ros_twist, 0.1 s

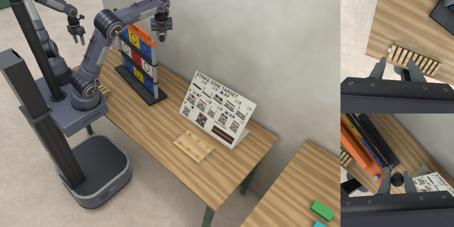R 544 -249 478, 19 20 -96, 76 -65 1, 27. L 342 362 274, 0 0 -100, 29 -96 0, 51. Base. Camera -329 -1174 1227, 48 48 -73, 70 -71 -1

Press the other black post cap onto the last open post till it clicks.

right_twist: {linear: {x: -0.130, y: 0.118, z: 0.114}, angular: {x: -0.04, y: 0.00, z: 0.53}}
right_gripper: {position: 0.012}
left_twist: {linear: {x: 0.000, y: 0.000, z: 0.000}, angular: {x: 0.00, y: 0.00, z: 0.00}}
left_gripper: {position: 0.051}
cmd_vel: {linear: {x: 0.000, y: 0.000}, angular: {z: 0.00}}
